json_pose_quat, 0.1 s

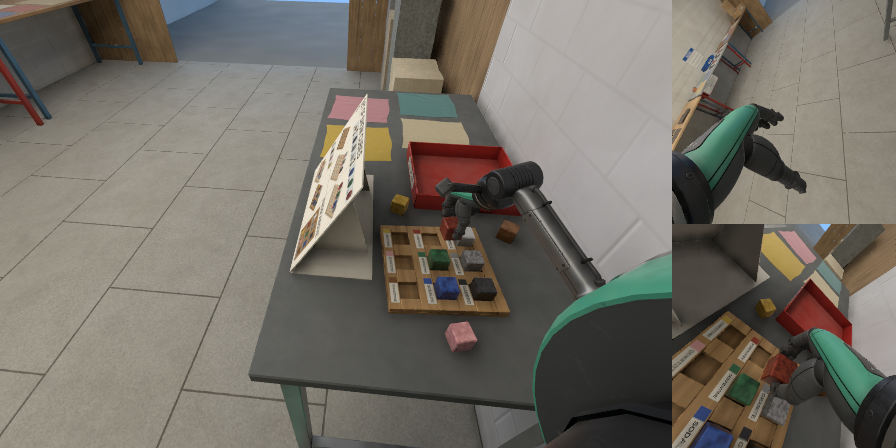R 438 -498 102, -2 1 -100, 92 -39 -2, 34, tips 15 18 124, 24 67 126, 7 67 125, -10 43 56, -22 42 51. L 430 444 352, 0 0 -100, -100 0 0, 96, tips 15 12 123, 21 -106 124, 4 -106 125, -13 -107 122, -28 -104 102. Base. Head -25 42. Camera 90 -36 593, 65 -31 -69, -42 -91 1
{"right": {"position": [0.438, -0.498, 0.102], "rotation": [0.010, -0.835, -0.550, 0.007], "gripper": 0.034, "thumb": [0.015, 0.018, 0.124], "index": [0.024, 0.067, 0.126], "middle": [0.007, 0.067, 0.125], "ring": [-0.010, 0.043, 0.056], "little": [-0.022, 0.042, 0.051]}, "left": {"position": [0.430, 0.444, 0.352], "rotation": [0.000, -0.707, 0.708, 0.000], "gripper": 0.096, "thumb": [0.015, 0.012, 0.123], "index": [0.021, -0.106, 0.124], "middle": [0.004, -0.106, 0.125], "ring": [-0.013, -0.107, 0.122], "little": [-0.028, -0.104, 0.102]}, "base": [0.000, 0.000, 0.000], "head": [-0.437, 0.733]}

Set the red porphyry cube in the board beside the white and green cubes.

{"right": {"position": [0.480, -0.497, 0.092], "rotation": [0.006, -0.845, -0.535, 0.005], "gripper": 0.020, "thumb": [0.018, 0.048, 0.115], "index": [0.022, 0.051, 0.121], "middle": [0.006, 0.054, 0.120], "little": [-0.022, 0.041, 0.051]}, "left": {"position": [0.431, 0.444, 0.352]}}
